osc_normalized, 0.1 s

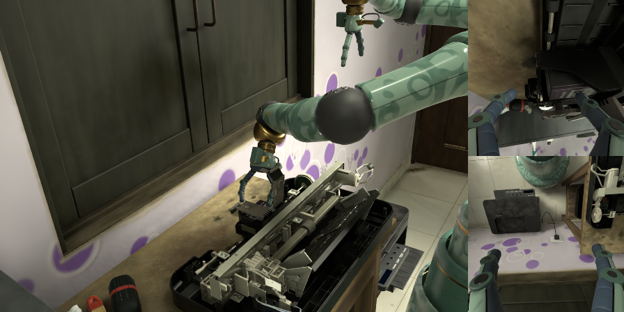R 358 9 292, 0 0 -100, 0 100 0, 83, tips 0 -50 96, 0 49 97. L 393 367 90, -14 62 -77, -98 1 18, 55, tips 0 33 96, 0 -33 97. Camera -53 966 560, 57 -69 -44, -79 -60 -7

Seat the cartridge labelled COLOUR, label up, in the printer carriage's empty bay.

[0.000, 0.000, 0.000, 0.000, 0.000, 0.000, -1.00, 0.000, 0.000, 0.000, 0.000, 0.000, 0.000, -0.010, -0.026, 0.058, 0.001, -0.046, -0.002, -0.58, 0.000, 0.010, 0.001, 0.000, 0.000, 0.000]
